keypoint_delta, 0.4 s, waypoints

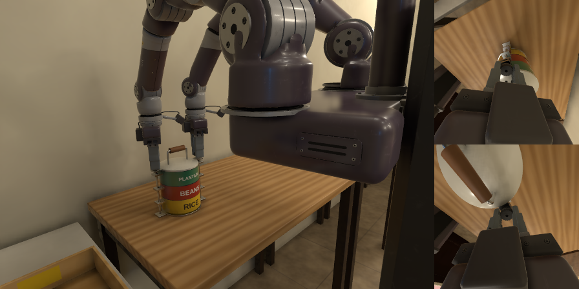R -76 266 892, 0 100 0, -38 0 92, 26. L -201 266 785, 0 100 0, -20 0 98, 27. Base. Camera 444, -1 26 97, 100 3 0

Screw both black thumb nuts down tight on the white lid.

R501501500472500525527500475 L501500499522500471477500531 B500500500
